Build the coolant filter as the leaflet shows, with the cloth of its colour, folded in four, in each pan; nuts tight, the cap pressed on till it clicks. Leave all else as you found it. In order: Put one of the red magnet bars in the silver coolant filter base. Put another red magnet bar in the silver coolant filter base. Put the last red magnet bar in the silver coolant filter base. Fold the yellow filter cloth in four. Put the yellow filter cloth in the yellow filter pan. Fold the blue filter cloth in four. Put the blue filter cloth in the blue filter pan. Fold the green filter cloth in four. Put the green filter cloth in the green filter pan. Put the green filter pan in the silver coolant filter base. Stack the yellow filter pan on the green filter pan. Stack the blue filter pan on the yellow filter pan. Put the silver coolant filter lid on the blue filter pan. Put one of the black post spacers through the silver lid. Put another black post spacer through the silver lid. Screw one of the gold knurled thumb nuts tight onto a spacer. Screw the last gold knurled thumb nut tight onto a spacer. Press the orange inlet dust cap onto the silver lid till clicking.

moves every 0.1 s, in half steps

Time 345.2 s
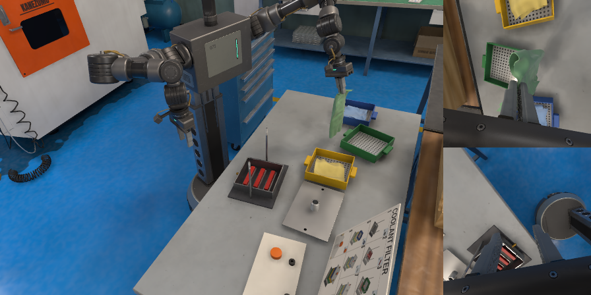C539 R446689491500600500440500580048e387610501 L617689559522594474439534572004e607598633

R498500501 L525500553500490500500 B500500474
L526500555500490500500 B500500474
L526500555500490500500 B500500475
R503500501 L526500555500490500500 B500500475
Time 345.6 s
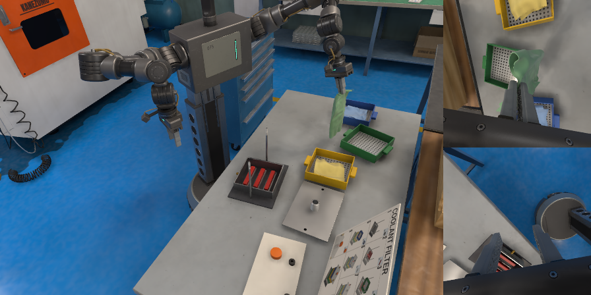C539 R435689493500600500446500584048e377610508 L617689559522594473440535572004e610599633

L526500555502490499500 B500500476
R502500499 L525500553502490499500e510498545 B500500476
R502500499 L525500553500490500500e511498547 B500500476
L525498551500490500500 B500500476
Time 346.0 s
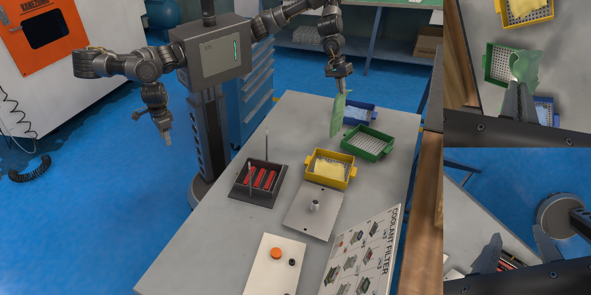C539 R426689495500600500452500588048e369610514 L617689559522594474440535572004e613599632

R502498499 L523500551500490500500 B500500477
L524500549500490500500 B500500478
R504500499500498500500 L524500549501490502500 B500500479
R504500499 L524500547502492499500 B500500480
